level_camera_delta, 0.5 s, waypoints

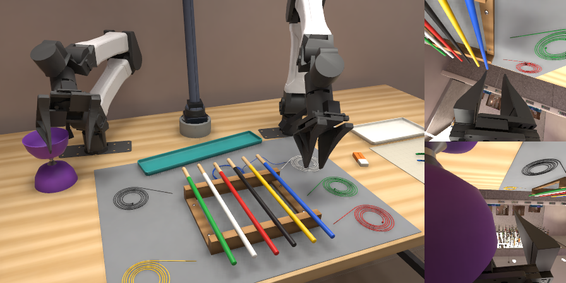R -310 375 670, 35 41 -84, 86 21 46, 75. L 227 403 658, 1 72 -69, 96 18 20, 34. Camera 497, 0 47 88, 100 -1 0

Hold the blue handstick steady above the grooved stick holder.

L466512480518488514500
